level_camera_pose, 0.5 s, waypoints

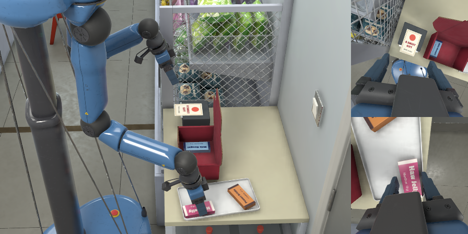R 77 1371 1167, 23 97 6, 24 0 -97, 56. L -20 1146 1631, 37 93 7, 20 0 -98, 94. Base. Camera 1407, 0 64 77, 100 1 0
R519843542523597506524500403056 L495786658537593507520500402094 B500500500

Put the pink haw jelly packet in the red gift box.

R519845543523597506524500403056
